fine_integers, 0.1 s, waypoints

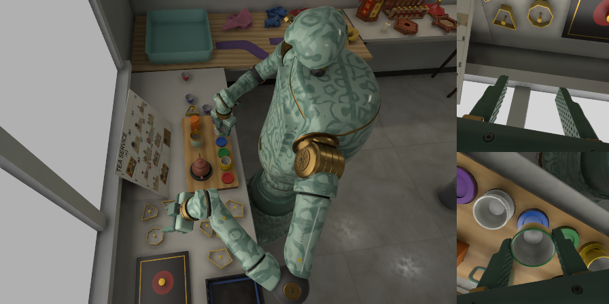R 303 -147 114, -1 0 -100, -80 61 1, 48. L 467 334 271, 64 0 -77, 0 100 0, 60. Base. Camera 298 578 1095, -2 -53 -85, -100 -3 4
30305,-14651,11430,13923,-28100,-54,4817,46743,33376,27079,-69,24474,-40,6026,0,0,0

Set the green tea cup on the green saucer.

29724,-7590,8910,14036,-28028,-31,3827,46755,33387,27111,33,24454,3,6026,33,-51,-13
